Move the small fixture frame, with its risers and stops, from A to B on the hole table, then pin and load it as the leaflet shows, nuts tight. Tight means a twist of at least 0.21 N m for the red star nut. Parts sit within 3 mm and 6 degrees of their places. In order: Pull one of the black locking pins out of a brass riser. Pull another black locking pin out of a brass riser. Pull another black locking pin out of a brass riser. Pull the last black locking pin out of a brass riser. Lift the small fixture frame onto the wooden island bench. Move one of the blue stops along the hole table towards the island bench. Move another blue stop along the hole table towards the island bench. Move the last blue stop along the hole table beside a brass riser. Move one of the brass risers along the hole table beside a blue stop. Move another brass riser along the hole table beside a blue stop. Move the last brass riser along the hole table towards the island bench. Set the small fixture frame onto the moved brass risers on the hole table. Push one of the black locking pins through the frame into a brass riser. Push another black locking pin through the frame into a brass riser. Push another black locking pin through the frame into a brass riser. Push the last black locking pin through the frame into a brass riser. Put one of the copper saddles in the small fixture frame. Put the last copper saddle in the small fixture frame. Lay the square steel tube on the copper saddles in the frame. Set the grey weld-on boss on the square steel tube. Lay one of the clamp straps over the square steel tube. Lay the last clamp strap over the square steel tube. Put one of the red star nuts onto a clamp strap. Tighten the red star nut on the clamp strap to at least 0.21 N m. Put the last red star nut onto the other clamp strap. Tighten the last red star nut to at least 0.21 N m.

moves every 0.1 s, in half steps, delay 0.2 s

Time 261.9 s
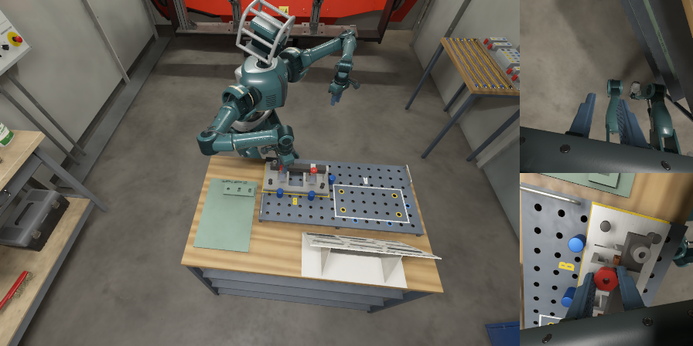C555 R522725417501600500455501589036e447678416 L597719523501600500424501435030e615671595

R500500500500386500500
R500500500500386500500
R500502500498384501500
R500500500500384500500
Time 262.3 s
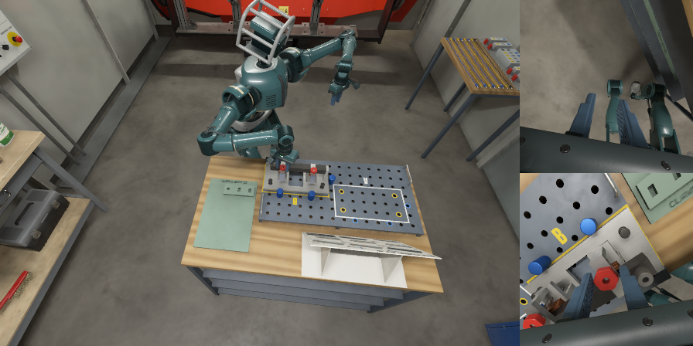C555 R522725417501600500408501539035e447678416 L597719523501600500424501435030e615671595

R500500500500386500500e500500500
R500500500500386500500
R500500500500384500500
R500500500500384500500
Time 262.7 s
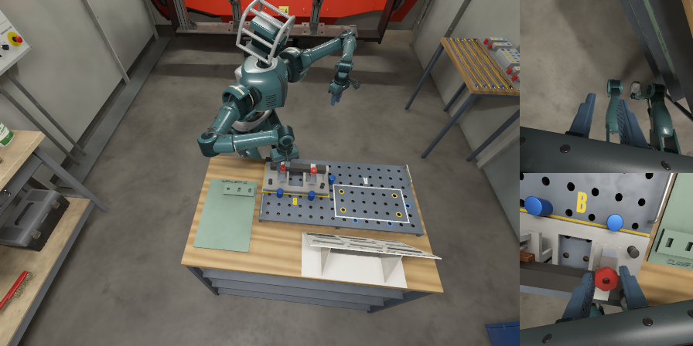C555 R522725417500600499409500459035e447679416 L597719523501600500424501435030e615671595

R500500500500386500500e500500500
R500500500500384500500
R500500500500384500500
R500500500500384500500
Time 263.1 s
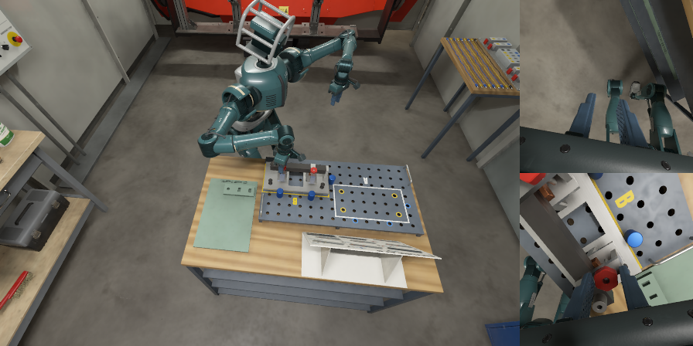C555 R522725417500600499468499405035e447680416 L597719523501600500424501435030e615671595

R500500500500386500500
R500500500500386500500e500502500
R500502500500386500500
R500500500500386500500
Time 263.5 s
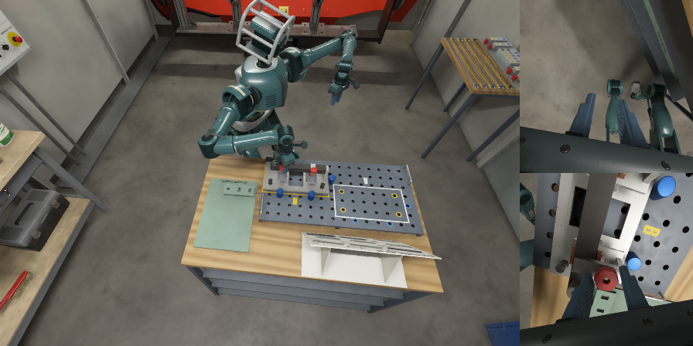C555 R522725417500600499549499413035e448681415 L597719523501600500424501435030e615671595

R500500500501386502500e500498500
R500500500501386502500
R500500500500384500500
R500500500500384500500
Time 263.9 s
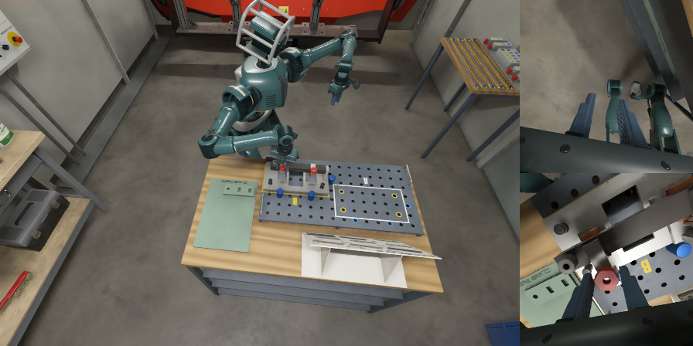C555 R522725417500600499597500476035e448681415 L597719523501600500424501435030e615671596

R500500500500386500500
R500500500500384500500e500500500
R500500500500400500464
R500500500500476500500
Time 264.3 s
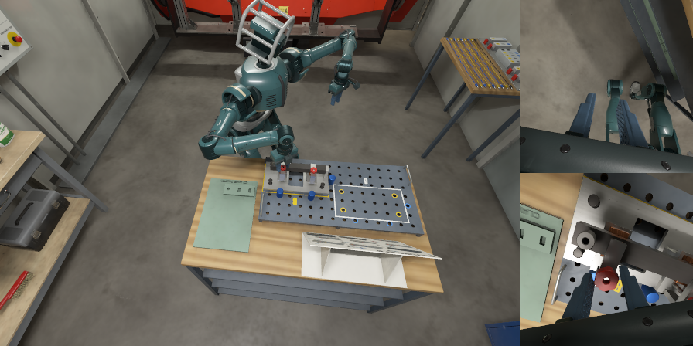C555 R522725417500600499583500555035e448683415 L597719523501600500424501435030e615671595

R500500500500562500500
R500500500500606500500
R500500500500614500500e498492501
R500500500500616500500
